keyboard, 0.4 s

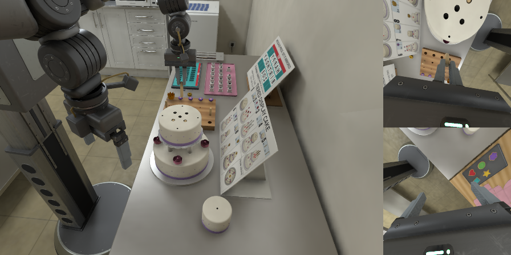R -183 365 341, 0 100 0, 82 0 -57, 110. L -39 454 784, 0 100 0, -100 0 5, 11. Base. Camera 1579, 0 66 75, 100 0 0

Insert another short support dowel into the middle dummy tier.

L> d14 r9 s74 x2
